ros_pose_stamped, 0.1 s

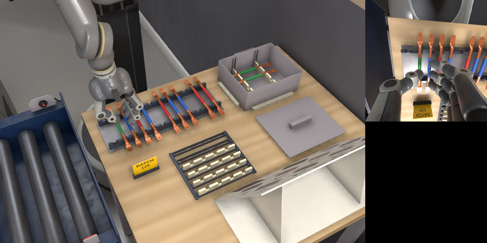R 491 -175 914, 1 11 -99, 3 99 11, 12, tips 0 -19 175, 30 17 178, 0 17 178, -30 17 178. Base. Camera 1222 -352 1714, -58 30 -75, 47 88 -1
pose: {position: {x: 0.4913, y: -0.1745, z: 0.9140}, orientation: {x: 0.014, y: 0.998, z: 0.054, w: 0.002}}
gripper: {position: 0.0125}
thumb: {thumb_x: 0.0000, thumb_y: -0.0187, thumb_z: 0.1754}
index: {index_x: 0.0303, index_y: 0.0170, index_z: 0.1780}
middle: {middle_x: 0.0000, middle_y: 0.0171, middle_z: 0.1779}
ring: {ring_x: -0.0303, ring_y: 0.0167, ring_z: 0.1779}
base: {forward: 0.0000, left: 0.0000, turn_left: 0.000}

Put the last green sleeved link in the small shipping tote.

pose: {position: {x: 0.4905, y: -0.1915, z: 0.9047}, orientation: {x: 0.012, y: 0.996, z: 0.083, w: 0.003}}
gripper: {position: 0.0129}
thumb: {thumb_x: 0.0000, thumb_y: -0.0185, thumb_z: 0.1756}
index: {index_x: 0.0303, index_y: 0.0171, index_z: 0.1779}
middle: {middle_x: 0.0000, middle_y: 0.0172, middle_z: 0.1779}
ring: {ring_x: -0.0303, ring_y: 0.0163, ring_z: 0.1778}
base: {forward: 0.0001, left: 0.0000, turn_left: 0.000}
